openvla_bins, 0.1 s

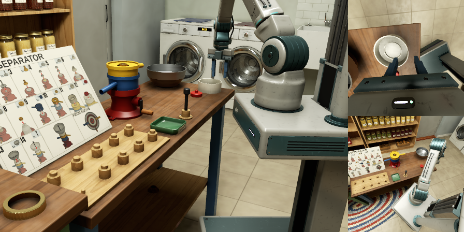R 210 -192 1619, -3 94 34, 91 16 -38, 44. Base. Camera 451, 3 -94 -34

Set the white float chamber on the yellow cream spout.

130 130 131 128 128 128 102 128 128 128
